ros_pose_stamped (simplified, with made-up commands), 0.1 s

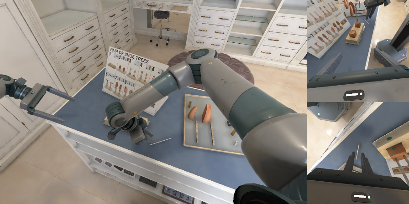R 471 -134 61, 0 -47 -88, 100 1 0, 24. L 721 221 134, -24 -75 -62, -95 30 0, 128. Base. Head -19 46. Camera 133 -25 681, 65 -23 -72, -33 -95 0
right_pose: {position: {x: 0.4713, y: -0.1342, z: 0.0609}, orientation: {x: 0.684, y: 0.688, z: -0.173, w: 0.171}}
right_gripper: {position: 0.0237}
left_pose: {position: {x: 0.7208, y: 0.2211, z: 0.1338}, orientation: {x: 0.531, y: -0.726, z: 0.257, w: 0.354}}
left_gripper: {position: 0.1280}
base: {forward: 0.0000, left: 0.0000, turn_left: 0.000}
head: {pan: -0.333, tilt: 0.801}

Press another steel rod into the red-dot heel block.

right_pose: {position: {x: 0.4721, y: -0.1343, z: 0.0352}, orientation: {x: 0.686, y: 0.685, z: -0.175, w: 0.170}}
left_pose: {position: {x: 0.7209, y: 0.2210, z: 0.1337}, orientation: {x: 0.531, y: -0.726, z: 0.257, w: 0.353}}
